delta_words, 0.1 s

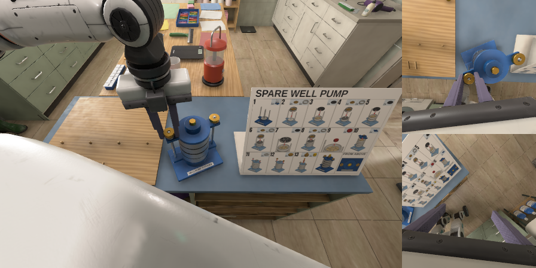R 481 159 41, 0 100 0, 62 0 -78, 128. L -85 334 245, 0 100 0, 98 0 18, 29. Base. Head 23 54. Camera 1359, 0 81 58, 100 0 0

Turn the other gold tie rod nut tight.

R right 0 L right 1 cw 27 close 9 E500500
